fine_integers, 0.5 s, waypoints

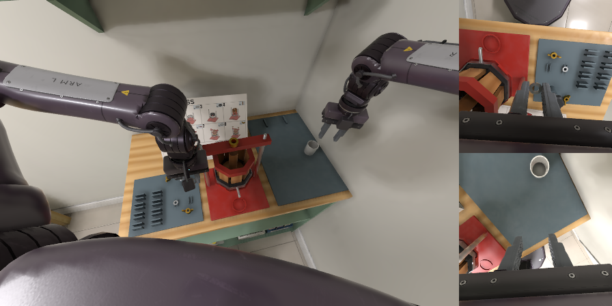R 589 -251 269, 0 0 -100, -8 -100 0, 40. L 345 175 239, 0 0 -100, -40 92 0, 19. Base. Head 11 54. Camera 128 15 730, 57 11 -82, 19 -98 0
58912,-25085,26930,-31369,1293,-1,3963,34501,17462,23919,-6427,30713,-52,1878,0,0,0,1962,9497

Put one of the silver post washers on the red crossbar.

58860,-25145,26914,-31360,1292,-5,3963,38230,9119,32930,-6435,30755,-55,975,-1,-3,-2,1959,9496
